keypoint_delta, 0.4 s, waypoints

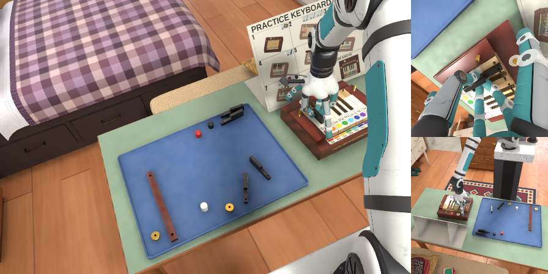R 246 736 670, 3 100 -6, 91 0 42, 9, tips 0 -13 147, 98 -32 141, 7 10 147, -7 10 148, -98 -32 141. Base. Camera 826, -10 77 63, 99 13 0

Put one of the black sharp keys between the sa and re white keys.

R502502499506501507490501499t500506497i500499500m499496498r502494497l500500500 B500500500
